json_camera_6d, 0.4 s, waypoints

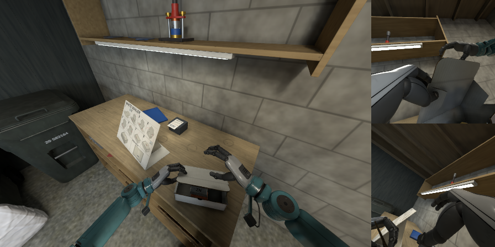R 93 149 465, -70 8 71, -21 -97 -10, 73, tips 14 3 124, 21 90 126, 4 90 125. L -11 237 560, 90 21 37, -26 96 8, 1, tips 15 -47 121, 21 -64 124, 4 -62 124. Base. Head 11 37. Camera 673, 0 -80 -61
{"right": {"position": [0.093, 0.149, 0.465], "rotation": [-0.685, 0.216, -0.696, -0.211, -0.973, -0.095], "gripper": 0.073, "thumb": [0.014, 0.003, 0.124], "index": [0.021, 0.090, 0.126], "middle": [0.004, 0.090, 0.125]}, "left": {"position": [-0.011, 0.237, 0.560], "rotation": [0.341, 0.165, -0.925, -0.259, 0.963, 0.077], "gripper": 0.001, "thumb": [0.015, -0.047, 0.121], "index": [0.021, -0.064, 0.124], "middle": [0.004, -0.062, 0.124]}, "base": [0.000, 0.000, 0.000], "head": [0.201, 0.650]}

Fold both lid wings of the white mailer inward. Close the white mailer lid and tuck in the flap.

{"right": {"position": [0.040, 0.205, 0.467], "rotation": [-0.685, 0.216, -0.696, -0.211, -0.973, -0.095], "gripper": 0.073, "thumb": [0.015, 0.003, 0.124], "index": [0.021, 0.091, 0.126], "middle": [0.004, 0.090, 0.125]}, "left": {"position": [-0.012, 0.238, 0.561], "rotation": [0.348, 0.170, -0.922, -0.256, 0.963, 0.081], "gripper": 0.001, "thumb": [0.016, -0.064, 0.113], "index": [0.021, -0.051, 0.120], "middle": [0.005, -0.053, 0.121]}, "base": [0.000, 0.001, -0.001], "head": [0.200, 0.652]}
